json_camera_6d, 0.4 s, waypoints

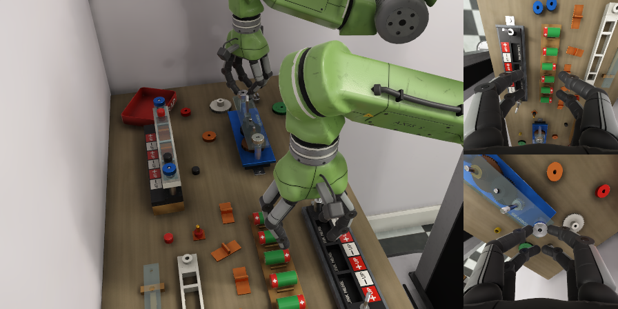R 36 -155 1074, 3 75 66, -80 -38 47, 20, tips 19 -19 146, 18 17 146, -18 8 143, -18 -8 143. L 108 108 681, 4 75 66, -98 15 -11, 56, tips 18 36 147, 18 -36 147, -18 -36 147, -18 36 147. Base. Camera 683, -3 -75 -66
{"right": {"position": [0.036, -0.155, 1.074], "rotation": [-0.605, 0.538, -0.587, -0.795, -0.378, 0.474], "gripper": 0.020, "thumb": [0.019, -0.019, 0.146], "index": [0.018, 0.017, 0.146], "middle": [-0.018, 0.008, 0.143], "ring": [-0.018, -0.008, 0.143]}, "left": {"position": [0.108, 0.108, 0.681], "rotation": [0.179, 0.645, -0.743, -0.983, 0.145, -0.111], "gripper": 0.056, "thumb": [0.018, 0.036, 0.147], "index": [0.018, -0.036, 0.147], "middle": [-0.018, -0.036, 0.147], "ring": [-0.018, 0.036, 0.147]}, "base": [0.000, 0.000, 0.000]}

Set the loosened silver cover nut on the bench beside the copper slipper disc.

{"right": {"position": [0.021, -0.158, 1.075], "rotation": [0.266, 0.627, -0.732, -0.963, 0.201, -0.178], "gripper": 0.004, "thumb": [0.018, -0.010, 0.143], "index": [0.018, 0.005, 0.141], "middle": [-0.018, 0.006, 0.142], "ring": [-0.018, -0.006, 0.142]}, "left": {"position": [0.108, 0.108, 0.681], "rotation": [0.179, 0.645, -0.743, -0.983, 0.145, -0.111], "gripper": 0.056, "thumb": [0.018, 0.036, 0.147], "index": [0.018, -0.036, 0.147], "middle": [-0.018, -0.036, 0.147], "ring": [-0.018, 0.036, 0.147]}, "base": [0.000, 0.000, 0.000]}
